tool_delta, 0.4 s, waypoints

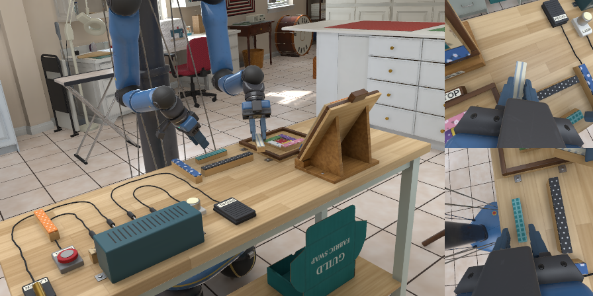R -116 509 1369, 44 84 31, 58 0 -82, 41. L 86 485 1313, 2 81 -59, -100 0 -3, 23. Camera 585, -3 36 93, 100 8 0

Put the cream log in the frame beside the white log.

L435462459529500459478
